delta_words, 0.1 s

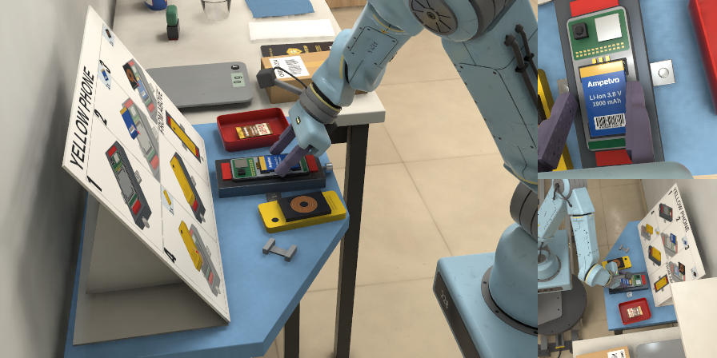R 4 592 873, -63 77 -10, -14 1 99, 46. Camera 633, -1 60 80, 100 2 0

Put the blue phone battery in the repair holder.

R up 6 away 2 tipaway 0 open 6
